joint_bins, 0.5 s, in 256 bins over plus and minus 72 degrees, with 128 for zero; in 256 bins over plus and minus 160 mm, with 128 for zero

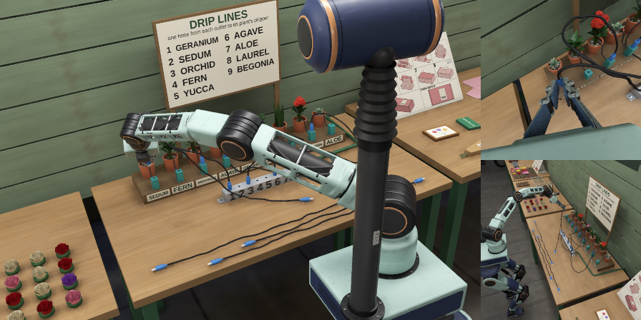R joints -52 62 -26 47 -16 48 66, 722 409 180, 67 -14 -73, -23 -97 -2, 12. Torso joints 330. Base. Camera -688 583 984, 81 -28 -52, -37 -93 -8

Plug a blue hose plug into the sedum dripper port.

130 135 127 127 127 121 130 0 128 128 128 128
